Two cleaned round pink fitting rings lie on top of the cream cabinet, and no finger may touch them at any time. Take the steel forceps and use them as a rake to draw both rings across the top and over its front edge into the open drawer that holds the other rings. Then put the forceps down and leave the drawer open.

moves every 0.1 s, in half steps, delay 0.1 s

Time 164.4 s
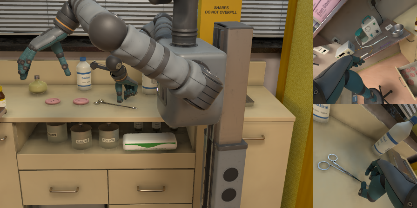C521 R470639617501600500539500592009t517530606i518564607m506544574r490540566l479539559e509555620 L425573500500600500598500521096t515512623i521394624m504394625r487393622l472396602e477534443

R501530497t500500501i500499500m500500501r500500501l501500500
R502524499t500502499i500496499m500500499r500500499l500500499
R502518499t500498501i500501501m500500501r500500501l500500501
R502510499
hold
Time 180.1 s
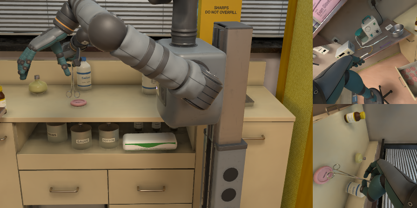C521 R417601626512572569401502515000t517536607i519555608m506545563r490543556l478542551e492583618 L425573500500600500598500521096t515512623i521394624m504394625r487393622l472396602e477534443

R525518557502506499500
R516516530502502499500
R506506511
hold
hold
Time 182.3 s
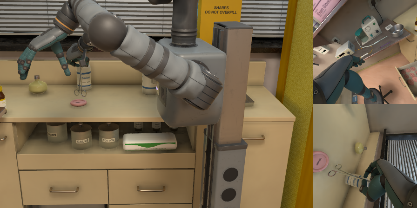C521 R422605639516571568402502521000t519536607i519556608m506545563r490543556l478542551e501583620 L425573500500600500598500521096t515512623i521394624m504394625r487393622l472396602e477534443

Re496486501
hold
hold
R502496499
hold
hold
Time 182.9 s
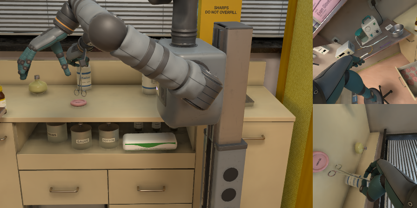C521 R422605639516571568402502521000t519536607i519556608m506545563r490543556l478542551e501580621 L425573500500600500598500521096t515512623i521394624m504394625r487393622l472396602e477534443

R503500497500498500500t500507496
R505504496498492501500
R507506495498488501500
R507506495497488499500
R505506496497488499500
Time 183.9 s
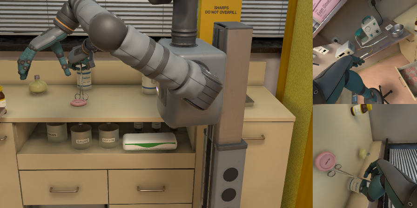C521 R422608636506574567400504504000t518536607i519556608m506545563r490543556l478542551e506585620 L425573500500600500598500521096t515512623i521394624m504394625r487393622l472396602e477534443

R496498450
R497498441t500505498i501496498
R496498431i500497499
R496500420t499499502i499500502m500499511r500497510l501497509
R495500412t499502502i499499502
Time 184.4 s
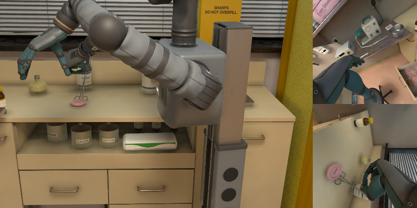C521 R421608620505574567400504503000t518540605i519552607m506545563r490543556l478541551e501581621 L425573500500600500598500521096t515512623i521394624m504394625r487393622l472396602e477534443

R495498406i500499501
R495498406t500502499i500498498l500500501
R496500425t501504498i501495497m500500498r500501498l500501498
R499500464t501502498i501496498m500500497r500500497l501500497
Rm500500497r500500497l501500497
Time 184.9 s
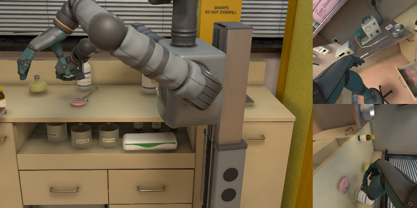C521 R419608598505574567400504503000t517541606i519552608m506544572r490541564l479539558e485564616 L425573500500600500598500521096t515512623i521394624m504394625r487393622l472396602e477534443

Rt500502499m500500497r500501497l500501498
R502498499r500501498
Rl500501499
Rt500502499i500498499m500500499
R504504511496502501500t500500499i500501499m500500501
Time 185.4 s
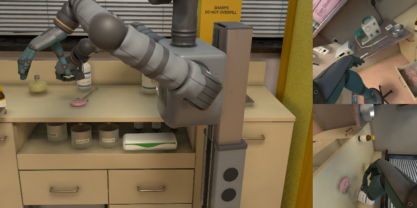C521 R419608598505574567400504504000t517540606i519552608m507544569r490541561l479540555e484563616 L425573500500600500598500521096t515512623i521394624m504394625r487393622l472396602e477534443

R507514530488504502500t500494500i499508500m500500502r500500502l500500502
R510522550478506504500t500488501i498513500m500501503r500499505
R512528566472508506500t500488500i498513500m500500502
R515534574470508507500t500492500m500500502r500500502l500500502
R513536576470508507500t500497500m500500502r500500501
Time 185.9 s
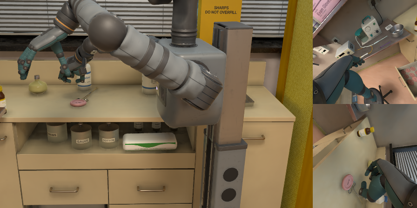C521 R421615610506585552400502509011t517529606i517565608m507544571r490540565l478540557e496576620 L425573500500600500598500521096t515512623i521394624m504394625r487393622l472396602e477534443

R513534576470510507500m500500503e555556494
R513536576469510507500i500499500l500499501e544542492
R513536576469508507500i500499500
R513536576469508507500l501499501
R513534574470510507500
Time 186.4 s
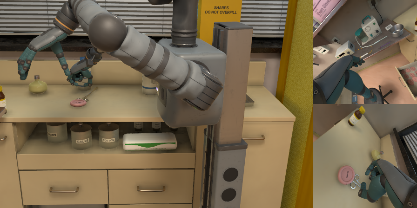C521 R424626631504597523401500517013t517527607i517566608m507544575r490540566l478539559e510592619 L425573500500600500598500521096t515512623i521394624m504394625r487393622l472396602e477534443

R511532570472510506500
R511526558476508505500
R509518541484504504500
R506510521493502503500
hold
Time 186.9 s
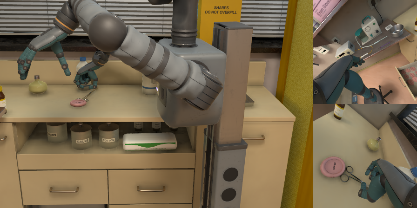C521 R426634646500600500403500523013t517527607i517566608m507544575r490540566l479539560e510596617 L425573500500600500598500521096t515512623i521394624m504394625r487393622l472396602e477534443

R504498499
hold
Rt500501500i500499500
R501508502t500502499m500500499
R500522506500498500500t500501500m499500500
R501530508t500501499i500499499
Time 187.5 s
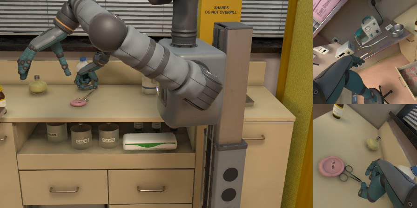C521 R426635647500600500403500524012t517528606i517566608m507544574r490540566l479539560e510596617 L425573500500600500598500521096t515512623i521394624m504394625r487393622l472396602e477534443

R503534507t500503499i500496499m500500498r500500498l500500498
R503530503t500506498i501494498m500500497r500500497l500500497
R502522499t500500501i500501501m501500500r500500499l500500499
R501512497i500502501m500500502r500500502l500500502
R503504497r500500502l500500502
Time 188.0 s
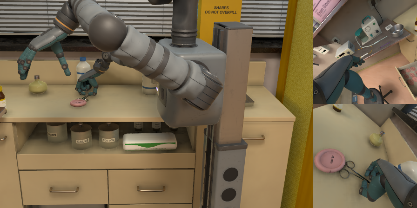C521 R425644649500600500403500523007t517532606i518562607m507544573r490540564l479539558e509598616 L425573500500600500598500521096t515512623i521394624m504394625r487393622l472396602e477534443

Ri499502501
R504502499
Ri499501501e497492503
Rt500504500i500496501
hold
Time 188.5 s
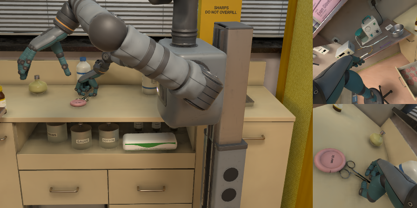C521 R425644648500600500403500523008t517530606i518563607m506544574r490540566l479539560e509597617 L425573500500600500598500521096t515512623i521394624m504394625r487393622l472396602e477534443

Rt500504500
Rt500503500i500495500
hold
Rt500502500i500496500
Rt500502500i500500501
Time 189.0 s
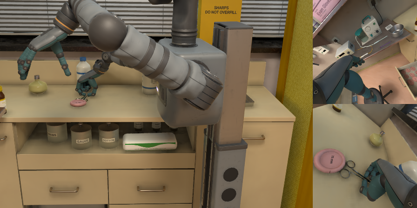C521 R425643649499600500403499523000t517536606i518558608m506544574r490540566l479539560e509597617 L425573500500600500598500521096t515512623i521394624m504394625r487393622l472396602e477534443

Rt500499499i500499499
Rt501501498i501497498m500500498r500500498l500500498
Rt501503497i501494497m500500497r500500497l501500497
Ri501495498m500500497
Rt500505499m500500497r500500497l501501497
Ri501495499m500500497r500500497
Rt500505498m500500497l500500498
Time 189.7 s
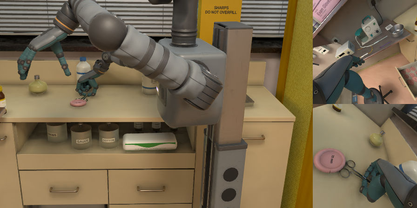C521 R425644649500600500403500523000t518535605i519556606m506544571r490540563l479539556e509597617 L425573500500600500598500521096t515512623i521394624m504394625r487393622l472396602e477534443

Rm500500497r500500497l500500498
R505500490
R502498478i500494498m500500497r500501497l500501498
R500498470
R498498465t501506497i501494497m500500497l500501498
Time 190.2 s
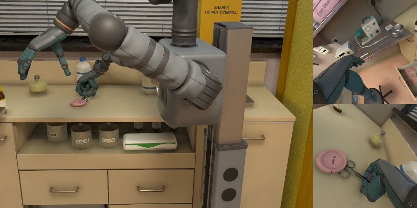C521 R425643647500600500403500523000t518535606i519556608m506544566r491540559l479540553e510597617 L425573500500600500598500521096t515512623i521394624m504394625r487393622l472396602e477534443

R499498462m500501498r499501499
R498498465
R498498467
R499500468r500501499l500501500
R501500478
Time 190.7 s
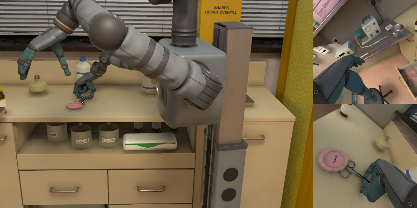C521 R424643637500600500403500523000t518535606i519556608m506545563r490541557l478541551e512599616 L425573500500600500598500521096t515512623i521394624m504394625r487393622l472396602e477534443

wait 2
R502498499
Rt500506497i501495497r500501499
Rt500503499i500498499
Rt500499500i500501500r500499500
R505496509r500499500
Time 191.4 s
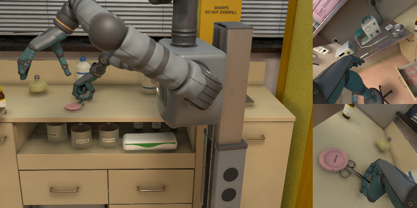C521 R424643635500600500403500523000t518535606i519556608m506545563r490543556l478542551e512599616 L425573500500600500598500521096t515512623i521394624m504394625r487393622l472396602e477534443

R509494524t500498500i500502500
R512496538500502500500t500497500i500502500
R516498549t500495501i499506500m500499503r500499502l500499501
R516502548500502500500t500497500i499506500m500500506r500499503l501498505
R513506536500504500500m500500506r500499507l500499503
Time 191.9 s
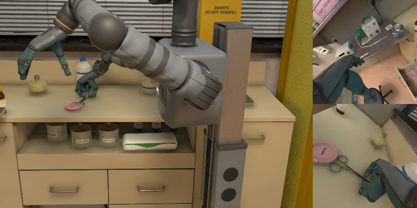C521 R426643645500600500403500524007t518531606i518561608m506544565r490541557l478541552e512599616 L425573500500600500598500521096t515512623i521394624m504394625r487393622l472396602e477534443

R508504521m500500506l501498503
Rm500499505r500499504l501498503
Rm500500502r500500502
Ri500502501m500500502r500500502l500500502
Rt500501501i500501502m500500502r500500502l500501503
Rt500504500i500496501
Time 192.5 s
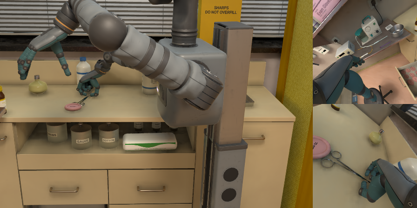C521 R427644649500600500403500525008t518530606i518563607m506544573r490540565l479539558e511598616 L425573500500600500598500521096t515512623i521394624m504394625r487393622l472396602e477534443

Rt500505500
R506504498i500495500
Ri501496500
Rt500502500i501496500
Ri500496501 L504498499
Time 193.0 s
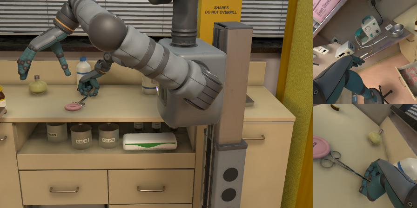C521 R427643649500600500403500525000t518535606i519558607m507543574r490540566l479539560e511598616 L425573500500600500598500521096t515512623i521394624m504394625r487393622l472396602e477534443

Rt500498500i499500500
Rt500501498i500498498m500500498r500501499l500500498
Rt500504497i501496497m500500497r500500497
Rm500500497l501500497
Rt501505498i501495499m500500497r500500497
Rm500500497r500500497l501500497
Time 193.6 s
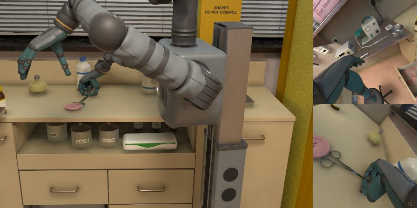C521 R427644649500600500403500525000t518535605i519556607m507544571r490540563l479539557e511598616 L425573500500600500598500521096t515512623i521394624m504394625r487393622l472396602e477534443

Rt500505498m500500497r500500497
Rt500506498m500500497r500500497l500500498
Rm500500497r500500497l500500498
R503498497
R503490497i500494498m500500497r499501498l500501498
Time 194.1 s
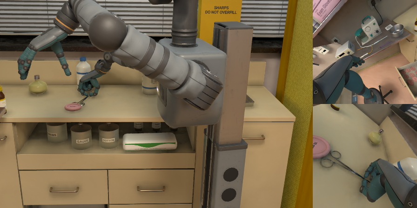C521 R427643649500600500403500525000t518536606i519556607m507544566r491540558l479539553e511598616 L425573500500600500598500521096t515512623i521394624m504394625r487393622l472396602e477534443

R502480495
R502472493
R501468491t501506497m500501498r500501499l500501499
R500464489t501507497i502493496
R502472493
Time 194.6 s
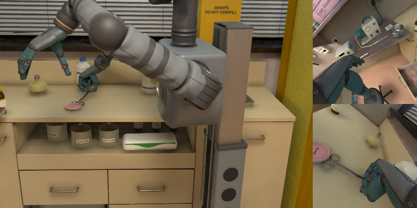C521 R427637648500600500403500525000t518536606i519556608m507544563r490541557l478541552e511597617 L425573500500600500598500521096t515512623i521394624m504394625r487393622l472396602e477534443

Ri501493496r500502499l500501499
hold
hold
R496498482e499494503
R487496466e499492503
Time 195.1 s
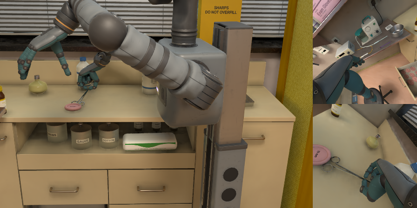C521 R427635647500600500403500525000t518536607i518556608m507545563r490543556l478542551e511596617 L425573500500600500598500521096t515512623i521394624m504394625r487393622l472396602e477534443

R486496452
R488496438
R489498423
R486498411
R486498409
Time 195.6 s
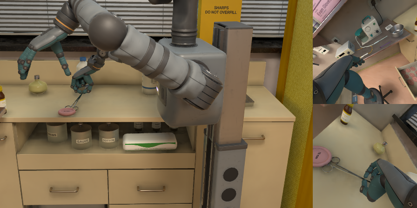C521 R423635630501600500403500525000t518536607i518556608m507545562r490543556l478542551e512596617 L425573500500600500598500521096t515512623i521394624m504394625r487393622l472396602e477534443

R486498418
R489498436e485488506
R493498458e487488505
R502504493e498498501
R508510522e508502499
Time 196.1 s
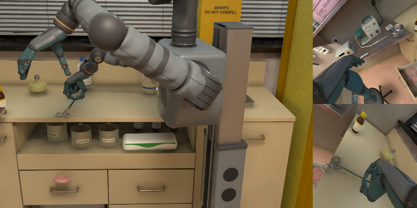C521 R419635613501600500403500525000t518536607i519556608m507545562r490543556l478542551e509595618 L425573500500600500598500521096t515512623i521394624m504394625r487393622l472396602e477534443

R511516541
R511518547
R512520545
R511520541
R509520529
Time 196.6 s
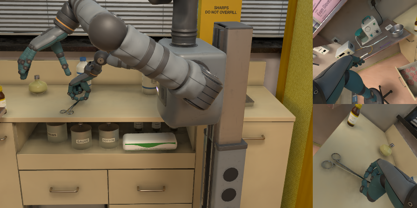C521 R421640625501600500403501525000t518536607i519556608m507545562r490543556l478542551e512597617 L425573500500600500598500521096t515512623i521394624m504394625r487393622l472396602e477534443

R506518517
R505510507
hold
hold
hold
R504502499t500503499i501496498
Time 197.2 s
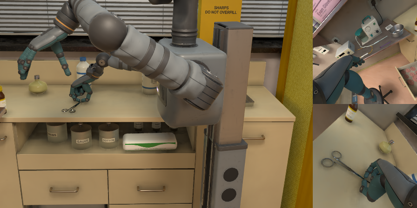C521 R422643628500600500403500525000t518536606i519556608m507545562r490543556l478542551e512598616 L425573500500600500598500521096t515512623i521394624m504394625r487393622l472396602e477534443

Rt500501500i500500501
R504500499t500499500i500501500
R504496499t500498500i500502500
R504490499t500497501i500503500
R503476497t500496500i499503500
R503454497t500492500i499509499m500499505r500498504l501498502
R503432497t498487499i498514499m500498507r500499504l500499503
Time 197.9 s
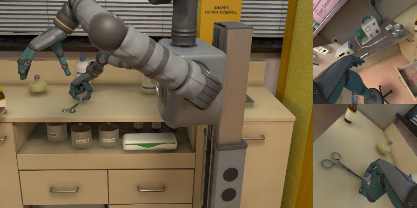C521 R422638628500600500403500525007t518530607i518561608m507544564r490542557l478542551e512597617 L425573500500600500598500521096t515512623i521394624m504394625r487393622l472396602e477534443

R501418497t497485502i498517499m500499509r500498507l501498506
R502414499t497484509i498517508l500499503
R502424499i499510508m500501504r500500504l501498503
R502440499t498493506i499507507r500500502l501499503
R501456497m500500502r500500502
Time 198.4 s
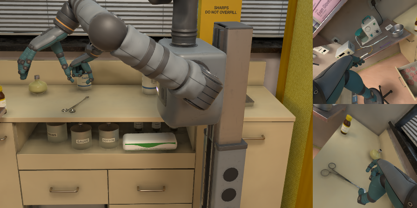C521 R422619628500600500403500525037t515511615i515582615m507543573r490541564l479539557e509593618 L425573500500600500598500521096t515512623i521394624m504394625r487393622l472396602e477534443

R503472497
R504486499t501500500r500500501l500500501
hold
hold
hold
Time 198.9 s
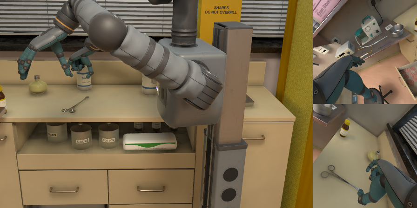C521 R422613628500600500403500525040t515510616i515584617m507543574r490541566l479539559e507591619 L425573500500600500598500521096t515512623i521394624m504394625r487393622l472396602e477534443

hold
hold
hold
hold
hold
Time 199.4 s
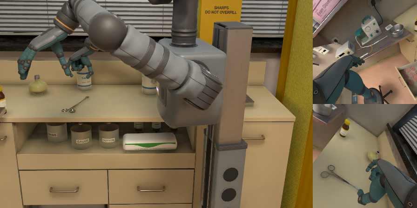C521 R422614628500600500403500525040t515509616i515584617m507543574r490541566l479539559e507591619 L425573500500600500598500521096t515512623i521394624m504394625r487393622l472396602e477534443

hold
hold
hold
hold
hold
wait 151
done
